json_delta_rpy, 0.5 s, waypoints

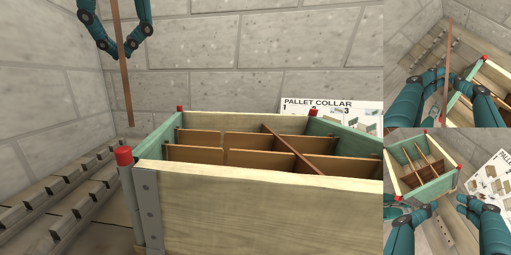R 407 -440 1100, 39 54 -74, 81 -58 0, 34, tips 0 -26 145, 12 25 147, -12 25 147. L 454 142 1132, 42 32 -85, 51 -86 -7, 0, tips 0 8 145, 12 -8 146, -12 -8 146. Base. Head 3 20. Camera 201 5 1078, 94 5 -34, 5 -100 0

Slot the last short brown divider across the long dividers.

{"right": {"position": {"x": 0.0, "y": 0.0, "z": -0.6}, "thumb": {"thumb_x": 0.0, "thumb_y": -0.6, "thumb_z": 0.7}, "index": {"index_x": 0.0, "index_y": 0.1, "index_z": -0.1}, "middle": {"middle_x": 0.0, "middle_y": 0.4, "middle_z": 0.4}}, "left": {"position": {"x": 2.6, "y": -191.3, "z": -9.9}, "rotation": {"roll": -1.8, "pitch": 2.0, "yaw": -34.1}, "thumb": {"thumb_x": 0.0, "thumb_y": -30.0, "thumb_z": -20.0}, "index": {"index_x": 0.0, "index_y": 26.0, "index_z": -15.0}, "middle": {"middle_x": 0.0, "middle_y": 24.2, "middle_z": -14.1}}, "head": {"pan": -0.1, "tilt": 0.0}}
